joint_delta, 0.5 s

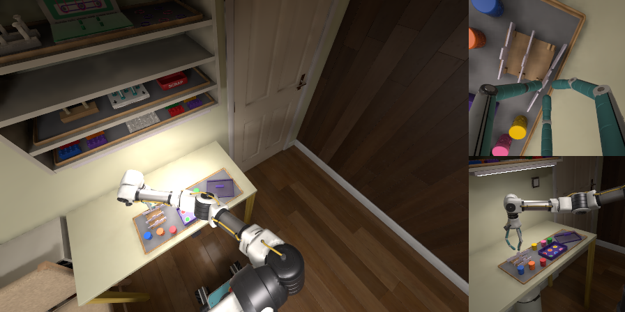R joints 68 -9 -65 51 53 -95 60, 668 124 75, 2 1 -100, 99 -11 2, 18, tips 0 -15 200, 14 8 200, -13 8 199. Torso joints 414. Camera 51 -42 1112, 51 -33 -80, -54 -84 0

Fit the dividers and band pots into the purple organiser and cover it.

R513480496447511509470501t500500500i500500500m499500500
